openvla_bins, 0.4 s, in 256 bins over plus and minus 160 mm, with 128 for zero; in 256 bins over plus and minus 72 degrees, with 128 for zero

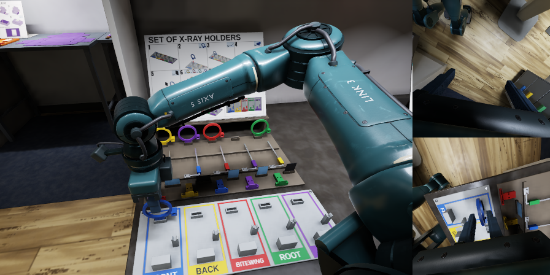R -111 140 439, 1 81 59, -13 -59 80, 24. L -455 205 96, 0 80 60, -87 29 -39, 110. Base. Head -29 37. Camera 463, 0 -80 -60

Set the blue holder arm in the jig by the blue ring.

138 98 128 128 162 153 63 128 128 128 128 128 128 255 128 128 128 128 128
